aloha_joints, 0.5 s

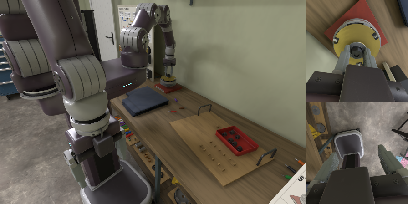R joints -3 15 26 114 0 25 3, 375 -170 236, 0 0 -100, 0 -100 0, 94. L joints 111 53 25 63 0 39 -168, -111 645 120, 0 0 -100, -84 -54 0, 33. Torso joints 796. Base. Camera 627 -252 555, -61 60 -51, 70 72 1
[1.930, 0.926, 0.438, 1.099, -0.001, 0.681, -2.925, 0.35, -0.054, 0.254, 0.461, 1.989, 0.001, 0.438, 0.053, 1.00, 0.796, 0.000, 0.000, 0.000]

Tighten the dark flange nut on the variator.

[1.932, 0.929, 0.435, 1.096, 0.005, 0.684, -2.091, 0.35, -0.055, 0.254, 0.461, 1.989, 0.001, 0.438, 0.054, 1.00, 0.796, 0.000, 0.000, 0.000]
